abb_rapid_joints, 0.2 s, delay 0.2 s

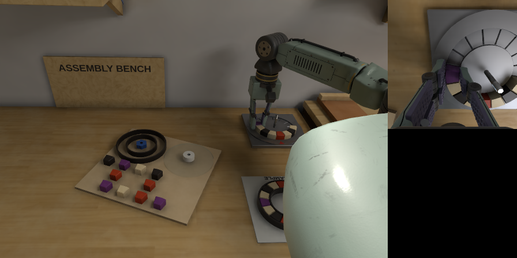R joints 39 109 -93 77 109 -92 38, 819 6 38, 0 0 -100, -1 -100 0, 21. Torso joints 611. Base. Camera 44 261 543, 82 -5 -57, -4 -100 3
MoveAbsJ [38.9,108.5,-92.8,76.7,108.9,-91.6,38.2], vmax, fine, tool0;
g_MoveTo 21.2;
Set_torso [611.3];
Set_base [0.0,0.0,0.0];

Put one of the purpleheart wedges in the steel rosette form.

MoveAbsJ [38.9,108.4,-92.8,76.7,108.8,-91.5,38.2], vmax, fine, tool0;
g_MoveTo 36.2;
Set_base [-0.1,0.0,0.0];
